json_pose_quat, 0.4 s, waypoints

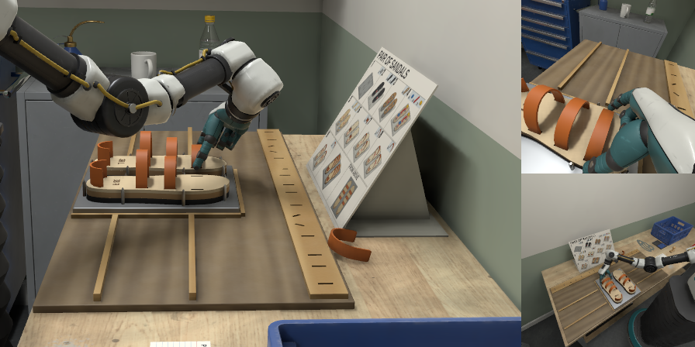R 598 -124 65, -29 36 -89, 76 65 2, 62, tips 20 -6 124, 17 96 126, 7 45 62, -10 43 56, -22 42 51. Base. Camera -662 -1187 525, 78 56 -29, 59 -80 3
{"arm": {"position": [0.598, -0.124, 0.065], "rotation": [0.212, -0.404, -0.883, -0.109], "gripper": 0.062, "thumb": [0.020, -0.006, 0.124], "index": [0.017, 0.096, 0.126], "middle": [0.007, 0.045, 0.062], "ring": [-0.010, 0.043, 0.056], "little": [-0.022, 0.042, 0.051]}, "base": [0.000, 0.000, 0.000]}

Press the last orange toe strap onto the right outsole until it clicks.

{"arm": {"position": [0.593, -0.143, 0.094], "rotation": [0.183, -0.406, -0.890, -0.095], "gripper": 0.068, "thumb": [0.015, -0.010, 0.123], "index": [0.015, 0.102, 0.125], "middle": [0.007, 0.044, 0.072], "ring": [-0.010, 0.041, 0.061], "little": [-0.021, 0.040, 0.056]}}
